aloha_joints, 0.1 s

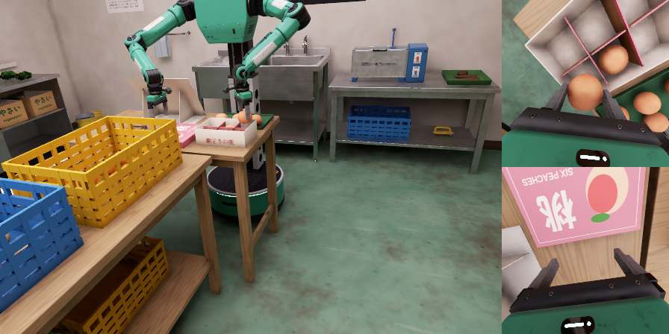R joints 62 30 -90 76 -111 72 139, 632 -182 910, 0 -1 -100, 100 1 0, 110. L joints 80 42 -119 89 82 -55 8, 582 278 921, 0 0 -100, -70 -71 0, 67. Torso joints 849. Base. Camera 2125 919 1435, -84 -34 -43, -35 94 -7
[1.400, 0.725, -2.071, 1.551, 1.424, -0.958, 0.131, 0.61, 1.089, 0.527, -1.564, 1.334, -1.944, 1.250, 2.431, 1.00, 0.849, 0.000, 0.000, 0.000]

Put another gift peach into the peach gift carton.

[1.350, 0.696, -2.072, 1.497, 1.408, -0.921, 0.126, 0.57, 1.088, 0.527, -1.565, 1.332, -1.945, 1.248, 2.431, 1.00, 0.851, 0.000, 0.000, 0.000]
